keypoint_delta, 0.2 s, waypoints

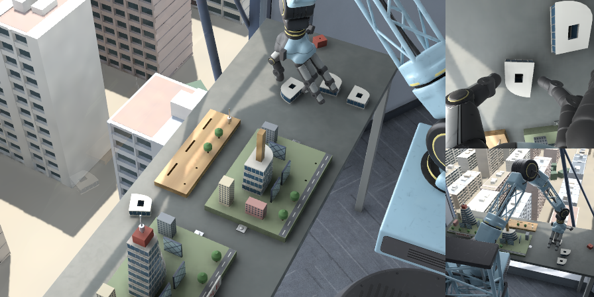R 209 1423 1647, 4 100 -2, 78 -4 -63, 70, tips 0 -48 176, 30 124 157, 0 45 178, -30 119 162. Base. Camera 1466, 0 72 69, 100 0 0

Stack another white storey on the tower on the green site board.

R500516500504500497495501504t500504500i500500501m500496500r500506494 B500500500
